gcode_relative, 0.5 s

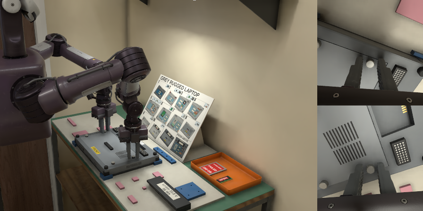R 445 -68 843, 0 0 -100, 98 -21 0, 23. L 424 213 844, 0 0 -100, 93 36 1, 23. Base. Camera -70 -1274 1564, 43 83 -36, 89 -46 1

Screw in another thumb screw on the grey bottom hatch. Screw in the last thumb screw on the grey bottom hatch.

T1 G91 G1 X0.2 Y-0.2 Z-0.7 A-0.1 B-0.1 C57.6 S14.7
T2 G91 G1 X0.7 Y-0.1 Z0.4 A-0.1 B0.2 C57.5 S15.4
